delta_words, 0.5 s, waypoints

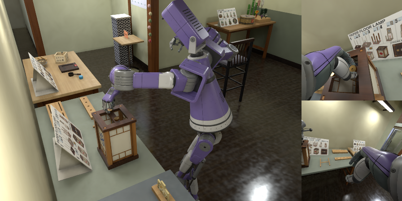R 174 605 1765, -31 91 -28, -94 -26 21, 38, tips 15 20 124, 23 73 126, 6 73 125, -10 40 66. L -253 784 1230, 1 100 0, 62 -1 78, 19, tips 16 -29 125, 24 -63 126, 5 -63 125, -10 -41 58. Base. Camera 1095, -1 51 86, 100 2 0

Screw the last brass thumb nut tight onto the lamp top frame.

R up 2 tipaway 0 open 1t499500500r500500500 L up 1 cw 64 close 14t501485496i499509498m500505499r499498497 B500500500
